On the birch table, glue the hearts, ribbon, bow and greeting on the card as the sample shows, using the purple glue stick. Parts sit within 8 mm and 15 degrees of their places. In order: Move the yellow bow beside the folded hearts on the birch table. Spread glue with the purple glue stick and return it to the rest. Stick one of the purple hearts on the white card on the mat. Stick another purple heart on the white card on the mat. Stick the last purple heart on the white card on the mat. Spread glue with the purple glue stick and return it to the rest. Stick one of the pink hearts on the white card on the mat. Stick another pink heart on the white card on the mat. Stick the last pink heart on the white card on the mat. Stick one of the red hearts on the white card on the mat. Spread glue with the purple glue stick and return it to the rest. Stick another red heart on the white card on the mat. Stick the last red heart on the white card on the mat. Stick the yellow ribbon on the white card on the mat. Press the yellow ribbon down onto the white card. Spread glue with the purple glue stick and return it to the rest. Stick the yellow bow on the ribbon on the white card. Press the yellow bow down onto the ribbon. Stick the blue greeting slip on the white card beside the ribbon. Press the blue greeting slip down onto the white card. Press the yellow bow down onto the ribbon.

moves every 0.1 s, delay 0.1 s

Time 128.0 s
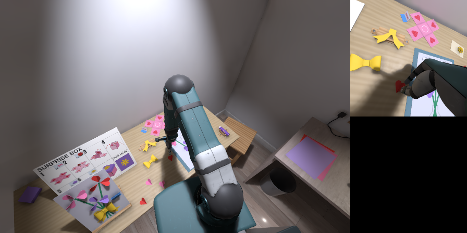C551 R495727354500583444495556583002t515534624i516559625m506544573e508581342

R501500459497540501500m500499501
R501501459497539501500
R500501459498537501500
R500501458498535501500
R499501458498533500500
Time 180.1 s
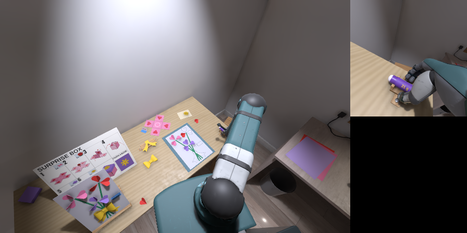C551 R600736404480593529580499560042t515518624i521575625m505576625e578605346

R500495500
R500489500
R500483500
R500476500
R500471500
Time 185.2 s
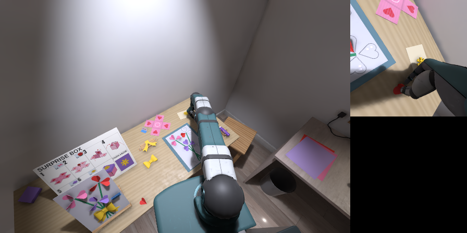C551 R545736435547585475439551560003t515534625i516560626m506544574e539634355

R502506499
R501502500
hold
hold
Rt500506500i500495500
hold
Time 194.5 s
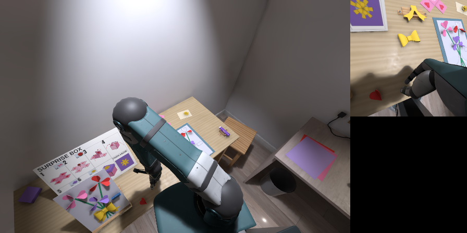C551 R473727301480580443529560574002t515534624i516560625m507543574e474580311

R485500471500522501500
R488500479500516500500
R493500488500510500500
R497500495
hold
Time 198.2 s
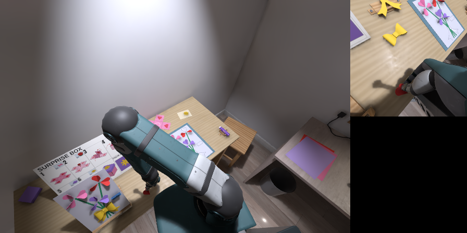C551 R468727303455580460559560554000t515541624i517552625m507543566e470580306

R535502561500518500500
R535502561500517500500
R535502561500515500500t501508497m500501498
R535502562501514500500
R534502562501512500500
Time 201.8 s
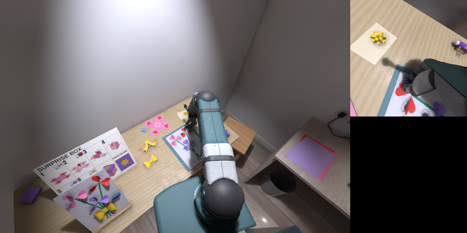C551 R526738413442580486577560521000t515540624i516553625m507545562e536609356

Rt500493500i499507500m500499505
Rt500495500m500499504
Rm500499508
Ri499505501m500500505
R501500500i499505501
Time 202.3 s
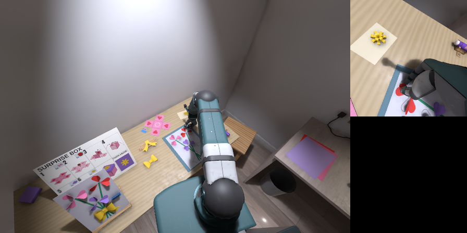C551 R526738413442580486577560521002t515533624i516558625m507544567e536609356

R501499500m499500502
R503495500i499506501m499500502
R504489501i499505501m500500502
R503481500i499501500m500500502
R499476496500501500500i500498500
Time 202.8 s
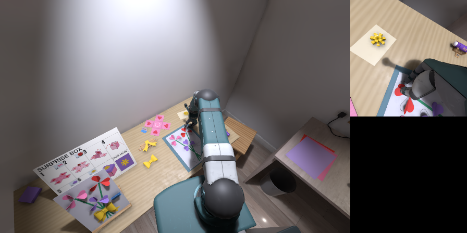C551 R527736413442580486577560521005t515533624i515563626m506544572e537607356

R486477487500503500500
R471482477499506500500
R457490467499508500500i500499500m500500501
R449495461499509500500
R446498458499509500500
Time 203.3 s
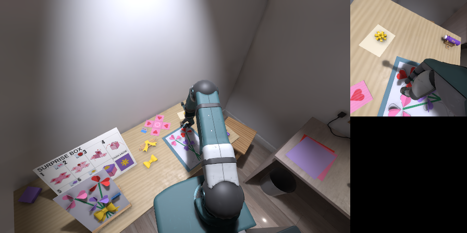C551 R517726404441580491579560515004t515533624i515561626m506544574e530593353

R446499458499508500500
R445499458499507500500
R446498459499507500500
R447499460499506500500
R451499463500505500500
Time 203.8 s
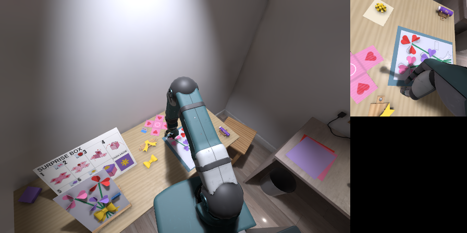C551 R488725383440580499580560502004t515533624i515561626m506544574e510586345

R462499470500504500500
R474499479
R487499490
hold
R500500500500500500500
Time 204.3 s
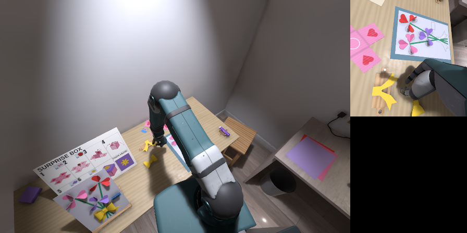C551 R471725369440580502580560498004t515533624i515561626m506544574e497584337

hold
hold
R500502502
R500504504
R500509507500501500500
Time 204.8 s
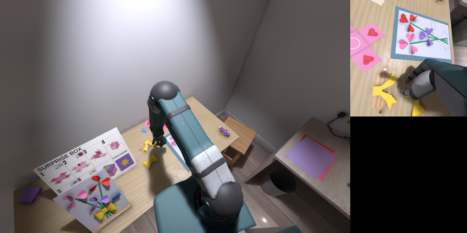C551 R470726370440580502580560498004t515533624i515561626m506544574e497584337

R500514511
R499518514500501500500
R499519514
R500518511500501500500
R500515507
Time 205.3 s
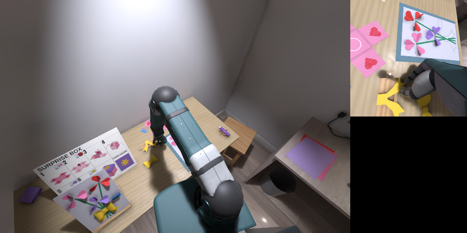C551 R470734375440580503580560496004t515533624i515561626m506544574e496592341

R500512503
R499509501
R498505500
R497502500
R496501501
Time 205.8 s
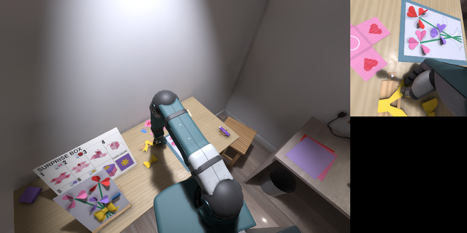C551 R470739377440580503580560496004t515533624i516560625m506544574e496598343

R494501501
R495500500
R496500500
Ri500502500
hold
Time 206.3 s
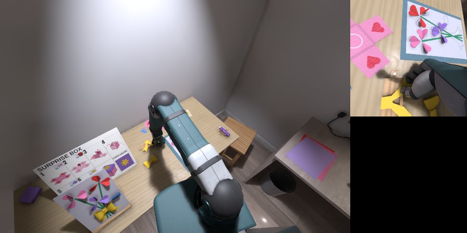C551 R467739377440580503580560496004t515533624i516559625m506544574e495599342

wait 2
Rt500504501i500498501
Rt500504500i500497500
Rt500505500i500496500
Rt500506500i501494500
Rt500503499i500497499
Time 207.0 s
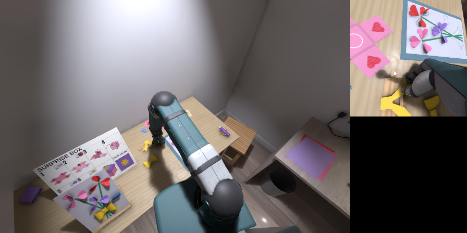C551 R467739377440580503580560496000t515536625i516558626m506544575e495599342

Rt500505498i501495498m500500497
hold
R500501500t500508498i501493498m500500497
Rm500500497
hold
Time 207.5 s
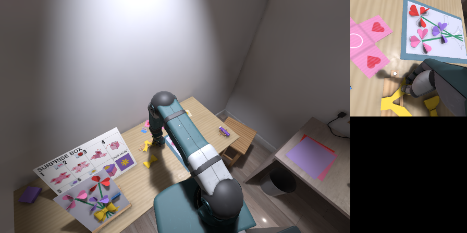C551 R467739377440580503580560496000t515538624i516556625m506544571e495599342

R500500500t501507498m500500497
R499496500
R499492500m500500497
R497487500
R496484500
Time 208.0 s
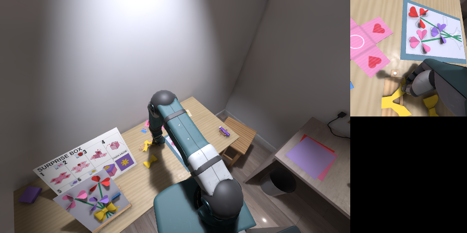C551 R467737377440580503580560496000t515539624i516555625m506544567e495597342

R493478501
R491474500
R490471500
R491469500
R497468499500499500500
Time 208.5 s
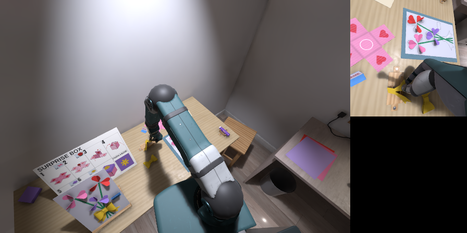C551 R463724377440580504580560496000t515540624i517553625m506544567e495588338

R506469497500498500500
R525477493500497500500
R543488491500496500500
R557499488499496500500
R564505487499496500500
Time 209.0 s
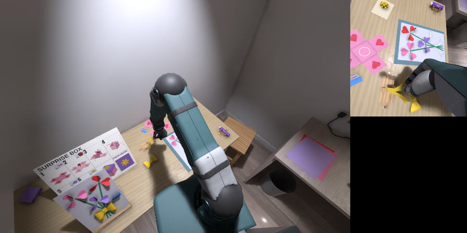C551 R475712374440580501580560500000t515540624i517553625m506544566e501575335

R567507486500497500500
R567507486500498500500
R567507486
R567508486
R567508485500502500500
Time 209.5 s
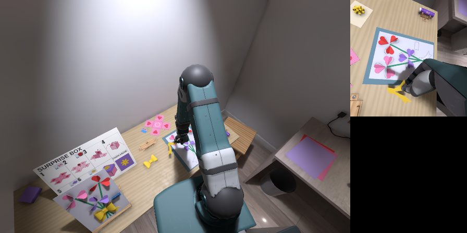C551 R510716367440580498580560503000t515540624i517553625m506544566e521571340

R566507485500503500500
R565507486500503500500
R560507487500504500500
R547506490
R532504493500502500500
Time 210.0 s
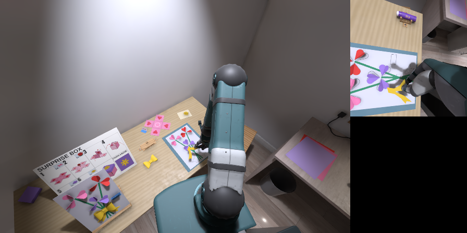C551 R543719360440580502580560499000t515540624i517553625m506544566e547573343

R516502497
hold
hold
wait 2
R500502500500501500500
R500505501500502500500
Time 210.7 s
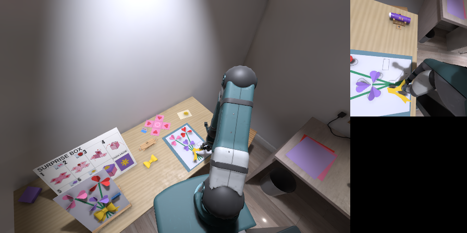C551 R549720359440580502580560498000t515540624i517553625m506544566e554574342

R500510502500503500500t502505499i500498500
R499513502500504500500
R501514501500504500500
R503512500i501496499
R506511499500501500500
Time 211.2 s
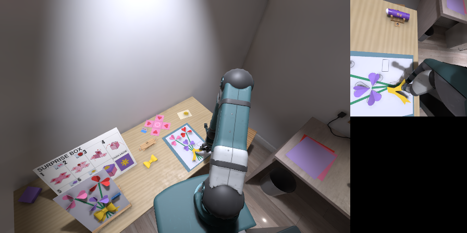C551 R549725359440580505580560493000t516541624i516554626m506544566e555578345

R508510499500501500500
R509511499
R509511499
R508512499
R507512499
